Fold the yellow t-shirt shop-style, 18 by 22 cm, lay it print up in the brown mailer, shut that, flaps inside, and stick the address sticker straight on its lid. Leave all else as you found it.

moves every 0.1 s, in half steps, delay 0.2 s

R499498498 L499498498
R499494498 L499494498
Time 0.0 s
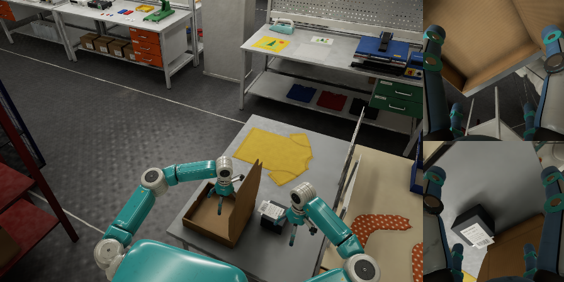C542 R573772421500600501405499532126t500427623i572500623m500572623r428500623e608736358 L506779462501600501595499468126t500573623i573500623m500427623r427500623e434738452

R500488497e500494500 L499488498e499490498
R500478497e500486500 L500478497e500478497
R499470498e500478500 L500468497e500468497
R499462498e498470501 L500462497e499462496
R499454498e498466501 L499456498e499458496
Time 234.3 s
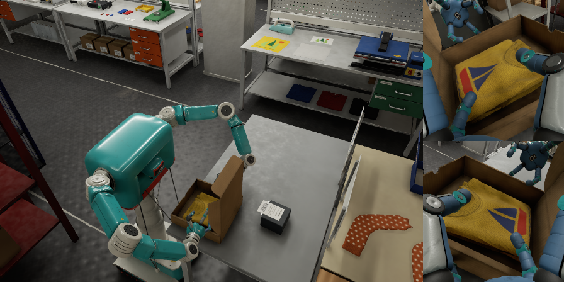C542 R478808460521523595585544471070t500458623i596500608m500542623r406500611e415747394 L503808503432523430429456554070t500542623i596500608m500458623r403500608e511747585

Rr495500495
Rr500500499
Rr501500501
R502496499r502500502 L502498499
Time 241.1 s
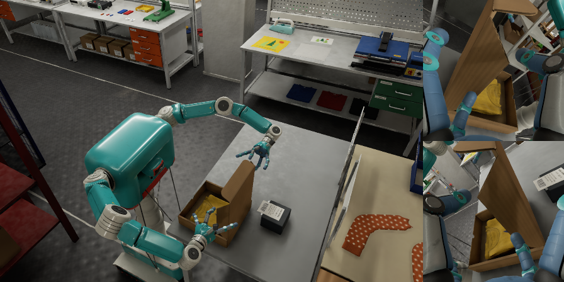C542 R495763428541519589512596474070t500458623i594500610m500542623r408500612e409723396 L540763503443520421471404497070t500542623i567500623m500458623r404500608e509733578

Ri488500506
Ri491500504
Ri491500503
Ri492500502
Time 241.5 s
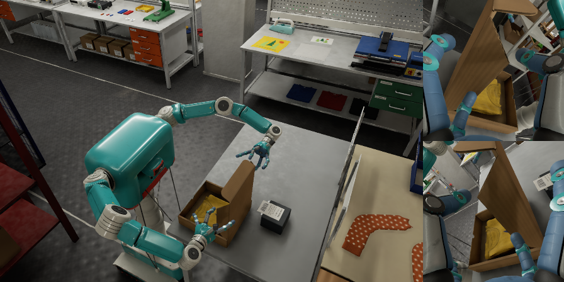C542 R495763428541519589512596474070t500458623i577500621m500542623r408500612e409722396 L540763503443520421471404497070t500542623i561500623m500458623r404500608e509733578

Ri493500501
Ri493500501
Ri493500501
Ri494500500
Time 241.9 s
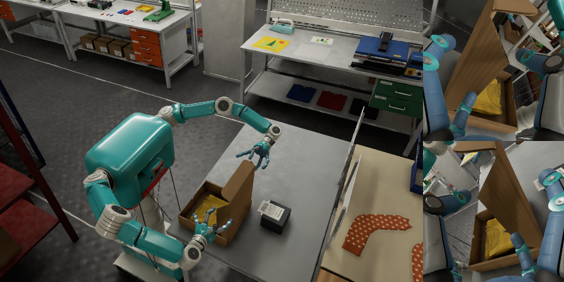C542 R495763428541519589512596474070t500458623i568500623m500542623r408500612e409722396 L540763503443520421471404497070t500542623i561500623m500458623r404500608e509733578

hold
hold
R503496510i499500500 L492496493
R506496521 L485496483
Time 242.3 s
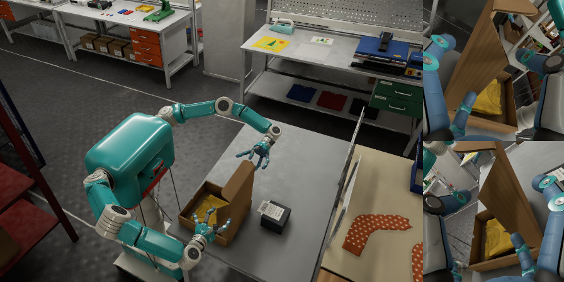C542 R495763428541519589512596474070t500458623i562500623m500542623r408500612e409722396 L540763503443520421471404497070t500542623i561500623m500458623r404500608e509733578

R508496529 L480496479
R508498529 L478498480
R501498524497500499500 L478498487499500498500
R488500517495498496500 L478498500499502494500
